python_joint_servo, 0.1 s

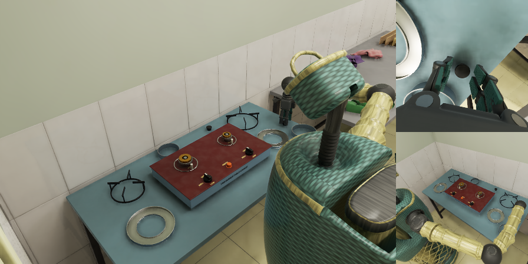R joints 96 75 73 85 -88 -79 -11, 714 -666 38, 0 0 -100, 37 -93 0, 48. Torso joints 602. Base. Camera -328 695 1080, 68 -47 -56, -60 -80 -6
arm.servo_j([1.674, 1.301, 1.283, 1.489, -1.531, -1.385, -0.195])
arm.gripper.move(0.048)
torso.move(0.602)
base.move(0.000, 0.000, 0.000)

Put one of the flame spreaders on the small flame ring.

arm.servo_j([1.672, 1.300, 1.279, 1.488, -1.531, -1.378, -0.195])
